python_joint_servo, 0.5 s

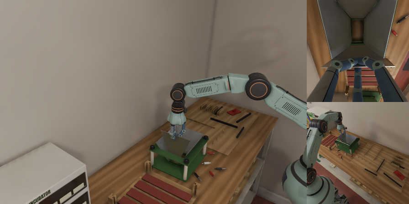R joints -23 51 52 -2 72 -130, 608 255 1020, 0 0 -100, -89 45 0, 0, tips 0 -7 146, 6 3 146, -9 5 147. Torso joints 311. Base. Camera 73 1198 1739, 53 -73 -44, -80 -59 2
arm.servo_j([-0.397, 0.884, 0.914, -0.033, 1.262, -2.265])
arm.gripper.move(0.000)
arm.move_thumb(0.000, -0.007, 0.146)
arm.move_index(0.006, 0.003, 0.146)
arm.move_middle(-0.009, 0.005, 0.147)
torso.move(0.311)
base.move(0.000, 0.000, 0.000)

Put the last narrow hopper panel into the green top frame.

arm.servo_j([-0.396, 0.925, 0.937, -0.040, 1.206, -2.253])
arm.move_thumb(0.000, 0.002, 0.141)
arm.move_index(-0.007, -0.004, 0.137)
arm.move_middle(0.005, -0.003, 0.138)
